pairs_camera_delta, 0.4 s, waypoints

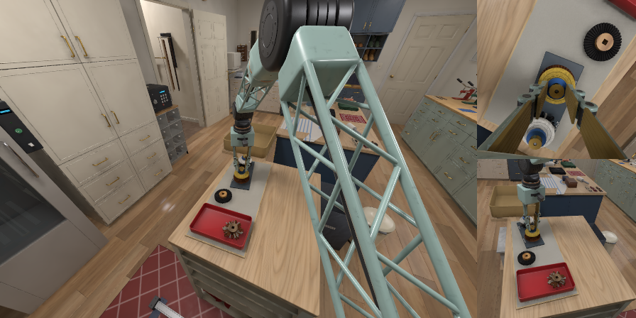R 19 45 942, 0 81 59, -100 2 -3, 39. Camera 719, 0 -81 -59

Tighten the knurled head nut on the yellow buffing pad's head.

position x=+0 y=-1 z=+0 rotation rx=+0.0 ry=+0.2 rz=+0.1 grip=-19
